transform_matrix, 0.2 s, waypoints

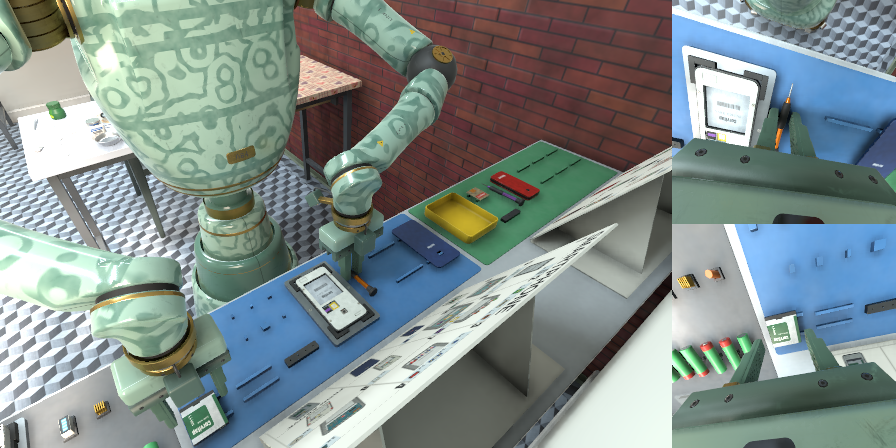R 502 -254 56, 0 0 -100, 0 100 0, 57. L 412 74 14, 1 0 -100, -3 100 0, 17. Base. Camera 793 -236 542, -62 45 -64, 59 80 -1
right matrix: -1.000 0.001 0.003 0.502 0.001 1.000 -0.001 -0.254 -0.003 -0.001 -1.000 0.056; gripper: 0.057
left matrix: -0.999 -0.034 0.006 0.412 -0.034 0.999 0.001 0.074 -0.006 0.001 -1.000 0.014; gripper: 0.017
base: 0.000 0.000 0.000

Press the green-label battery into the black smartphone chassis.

left matrix: -0.999 -0.034 0.006 0.411 -0.034 0.999 0.001 0.074 -0.006 0.001 -1.000 0.018
